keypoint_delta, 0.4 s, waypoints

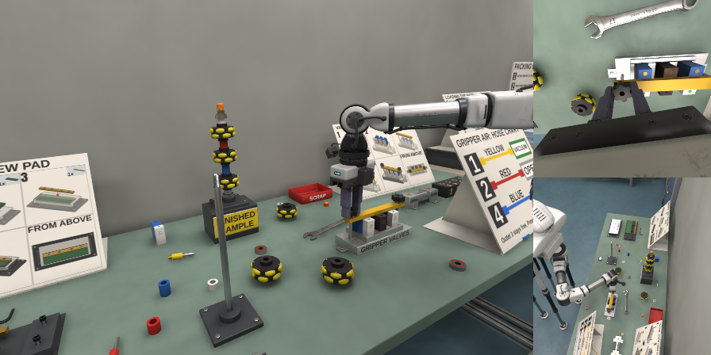R 194 286 662, -1 100 0, 79 1 61, 30. Base. Camera 1238, -1 28 96, 100 5 0

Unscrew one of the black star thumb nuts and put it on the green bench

R499499500543501512462500491 B500500500
